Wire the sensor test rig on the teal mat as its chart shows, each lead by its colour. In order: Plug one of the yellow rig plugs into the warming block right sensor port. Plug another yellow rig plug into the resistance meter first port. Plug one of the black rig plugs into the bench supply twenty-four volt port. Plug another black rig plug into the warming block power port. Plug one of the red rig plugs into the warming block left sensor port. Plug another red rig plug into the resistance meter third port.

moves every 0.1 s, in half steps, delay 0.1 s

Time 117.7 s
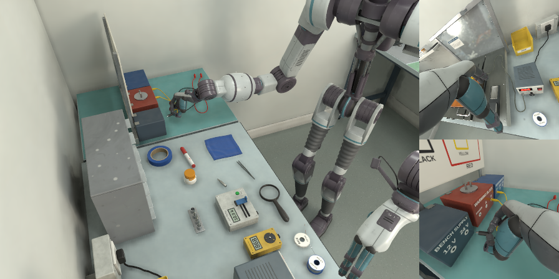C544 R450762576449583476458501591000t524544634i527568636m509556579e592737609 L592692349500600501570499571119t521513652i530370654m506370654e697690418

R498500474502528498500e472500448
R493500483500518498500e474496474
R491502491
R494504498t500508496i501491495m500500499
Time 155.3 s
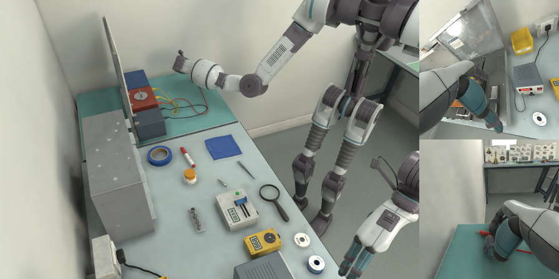C544 R483771679495584554600500509005t525540633i526577635m509555593e550721582 L592692349500600501570500571119t521513652i530370654m506370654e697690418

hold
Rt499499501
Rt499502501i500497500
Rt499503501i500495500
Rt499504501
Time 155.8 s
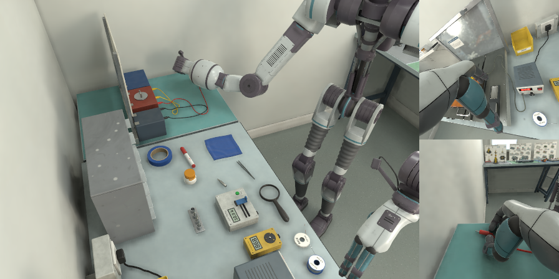C544 R483771679495584555600500509004t525540633i527576635m509555593e550721582 L593692349500600501570500571119t521513652i530370654m506370654e697690418

Ri500495500
Rt499503500i501495500
Rt499503500
Rt499503500i501495500
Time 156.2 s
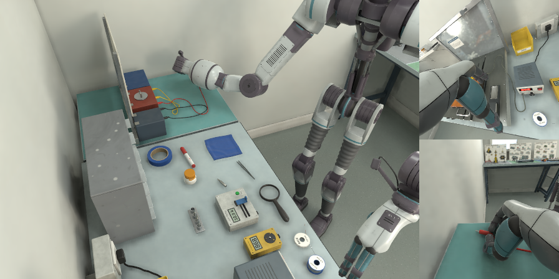C544 R483771679494584555600500509000t525543633i527570635m509555593e550721582 L593692349500600501570499571119t521513652i530370654m506370654e697690418

Rt499499500i499500500
Rt499503499i500496498m500500498
Rt499508497i501493496m500499496
Rt500511496i502491495
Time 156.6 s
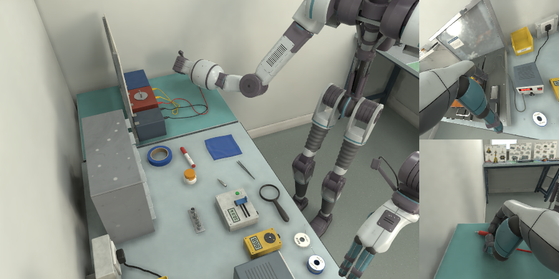C544 R483771679495584555600500509000t525542633i527568635m509555592e550721582 L593692349500600501570499571119t521513652i530370654m506370654e697690418

Rm500500496
Rt500510496m500500496
Rm500500496
Rm500500496
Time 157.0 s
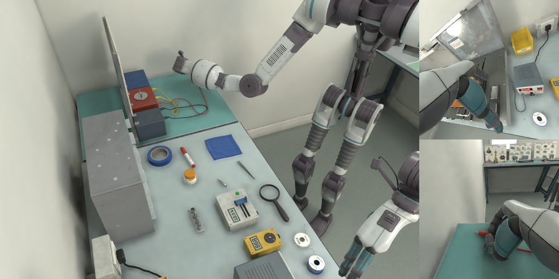C544 R483771679495584555600500509000t526543633i528568635m509554587e550721582 L593692349500600501570500571119t521513652i530370654m506370654e697690418

Rm500500496
hold
R502504500m500500496
R500496500
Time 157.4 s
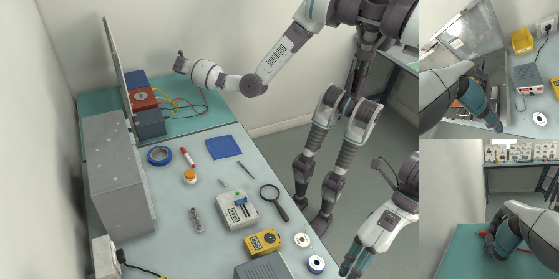C544 R483771679495584555600500509000t526543633i528568635m509554583e550721582 L593692349500600501570500571119t521513652i530370654m506370654e697690418

R496480500500496500500
R486462499500486500500t500509496i501492496m500501498
R476454494500474500500t500506498i501494498
R465456491502462500500t500505498i501495498
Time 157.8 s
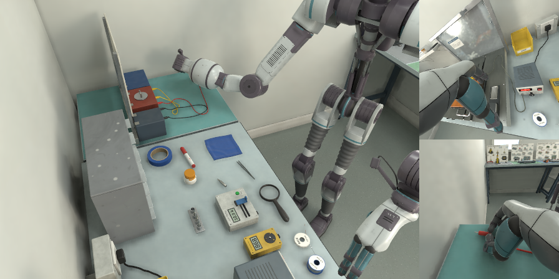C544 R481766679491584554599500516000t525543633i527568635m509555579e552722580 L592691350500600501570500571119t521513652i530370654m506370654e697690418

R457464491502454500500m500501499
R451474490502450500500t500507497i501493496
R446480492502448502500t500508497i501492496
R447486490502448502500t500509496i501491495
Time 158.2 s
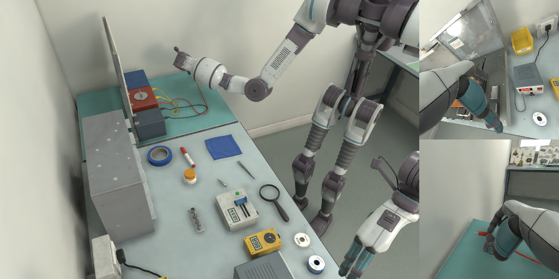C544 R471759676475584548588500547000t525543634i528568636m509556578e559726579 L593691349500600501570500571119t521513652i530370654m506370654e697690418

R447490490500448502500t501510496
R445490490500448502500t501511495i502489494
R443492489502448502500
R441496489502448502500
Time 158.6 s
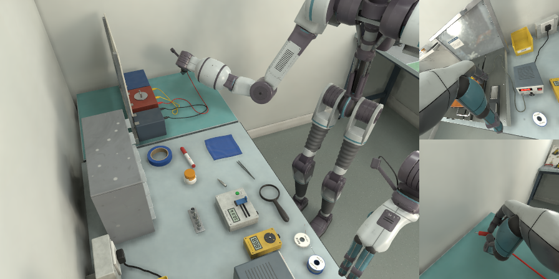C544 R458757674459584536566500575000t524543634i527568636m509556578e565729582 L593691349500600501570500571119t521513652i530370654m506370654e697690418

R441500489500450502500
R441500489500448504500
R439502489500448504500
R437504489500448502500
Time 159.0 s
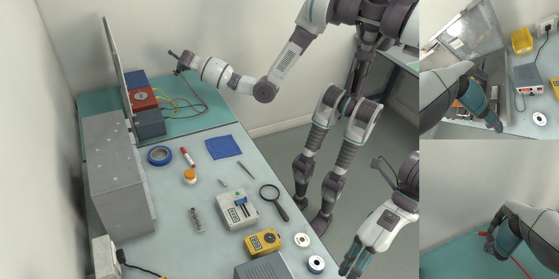C544 R445757671449584519535500594000t524543634i527568636m509556578e568731589 L592691349500600501570500571119t521513652i530370654m506370654e697690418

R435504489500448502500e509502563
R433506487500448504500e507498569
R431508487500450504500e500494570
R429510486498450502500
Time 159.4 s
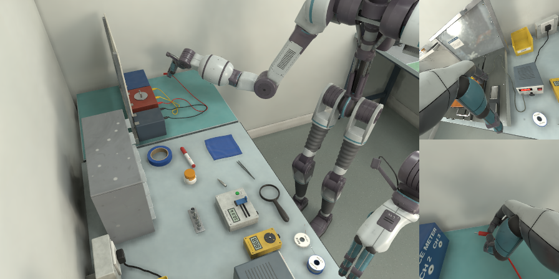C544 R431759667445584500500499600000t524543634i527568636m509556578e569730602 L592691349500600501570500571119t521513652i530370654m506370654e697690418

R435514487498458502500
R443512487498470504500
R457510487498482502500
R473506492
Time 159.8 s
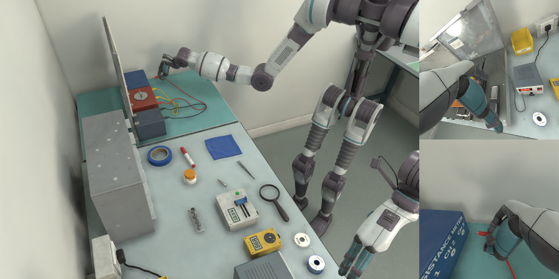C544 R419762664447584486474500596000t524543634i527568636m509556578e564727611 L592691350500600501570500571119t521513652i530370654m506370654e697690418

R486502495
R496500500500498502500t501510495i502490495
Rt500507497i501493497
Rt500506497i501494497
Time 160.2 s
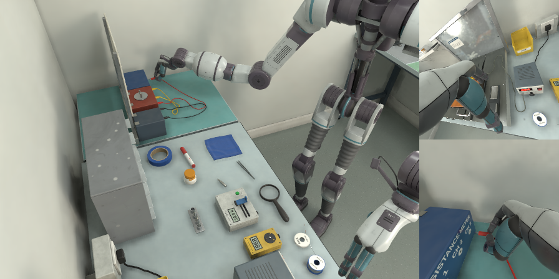C544 R416762663447583484471500596000t524543634i527567636m509556578e563726612 L592692349500600501570500571119t521513652i530370654m506370654e697690418

hold
hold
hold
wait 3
R492502495500506504500
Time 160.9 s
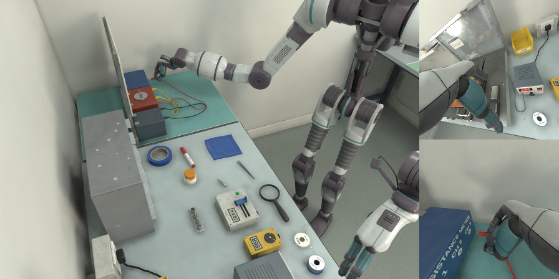C544 R416762663447583484471500596000t524543634i527567637m509556578e563726612 L592691349500600501570500571119t521513652i530370654m506370654e697690418

R487502493498510506500
R485502491t500507497i501493496
R486500495i501494496
R490500497
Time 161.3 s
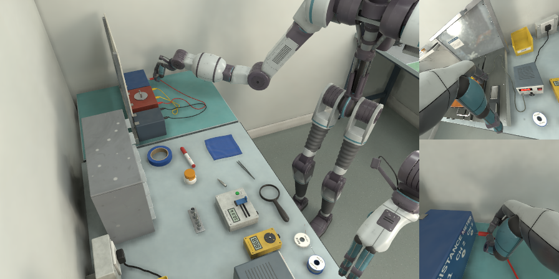C544 R413762662444582485475500597000t524543634i527567637m509556578e560725609 L592692349500600501570500571119t521513652i530370654m506370654e697690418

R494500500
R494500498i501494497
R494500498
hold
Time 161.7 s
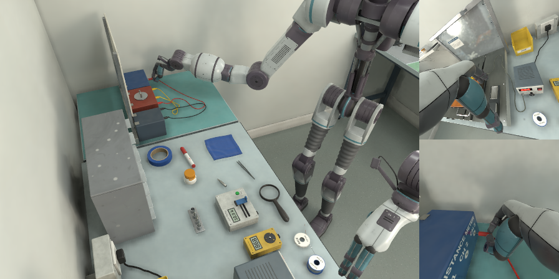C544 R412762661444582486475500597000t524543634i527567636m509556578e559725609 L593691350500600501570500571119t521513652i530370654m506370654e697690418

R498500498
hold
Rt501507497i501493496
Rt501508497
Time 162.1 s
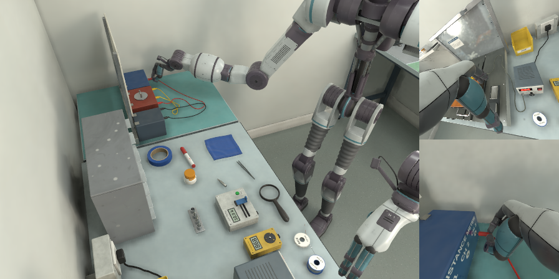C544 R412762661444582486475500597000t524544634i527568637m509556578e559725609 L592691349500600501570500571119t521513652i530370654m506370654e697690418

Rt501507497
Rt501508496
Rt501509495i502491495
R498500500500500502500t501511495i502489494m500500501
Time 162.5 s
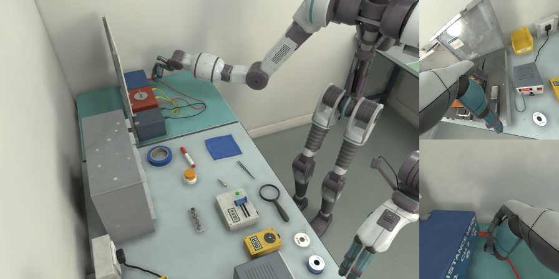C544 R412762661444582486475500597000t524544634i527568637m509556578e559725609 L593691349500600501570500571119t521513652i530370654m506370654e697690418

R498502500497500510500t502516491i503485490
R496504498494500520500t503519490i504482489
R496506498494500526500
R494504498494500528500i503482488
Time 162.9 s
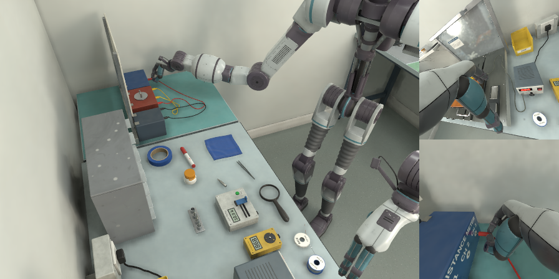C544 R411763661437576484475501597000t524544634i528568637m509556579e562726608 L592691350500600501570500571119t521513652i530370654m506370654e697690418

R492504497494502530500
R490504495492502527500
R487504493494500520500
R481502488
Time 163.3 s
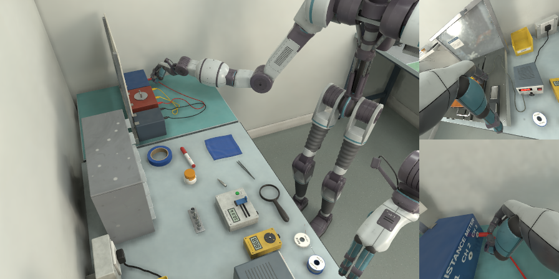C544 R410763661424562481476501597000t523544634i528568637m509556579e566728606 L593691350500600501570500571119t521513652i530370654m506370654e697690418

R479500488
R477500486
R481502486
R489504487
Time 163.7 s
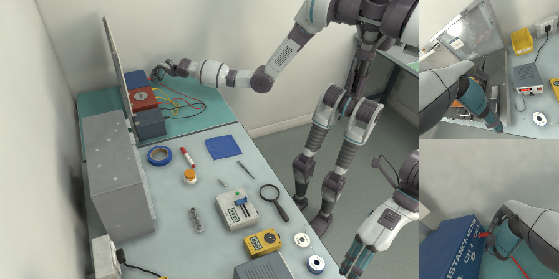C544 R408763660423560480476500597000t522544634i528568636m509556579e564728605 L593691350500600501570500571119t521513652i530370654m506370654e697690418

R487506489
R489508491
R492506495
R498502500
